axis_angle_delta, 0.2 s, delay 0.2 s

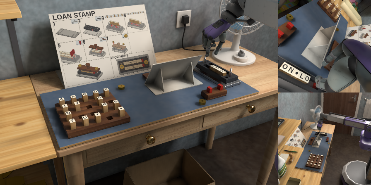R 745 -85 122, 9 -3 -100, -2 100 -3, 11, tips 15 26 122, 15 68 123, 7 36 87, -8 31 78, -18 33 70. Base. Camera -160 612 566, 80 -33 -50, -38 -93 1

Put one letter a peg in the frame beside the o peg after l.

position: -0.5 8.5 5.2; rotation: -0.01 -0.06 -1.00 14.5; gripper: 1.0; thumb: 0.0 0.0 0.0; index: 0.0 0.0 0.0; middle: 0.0 -0.1 0.0; ring: -0.1 0.0 0.0; little: 0.0 0.0 0.1
base: 0.0 0.0 0.0
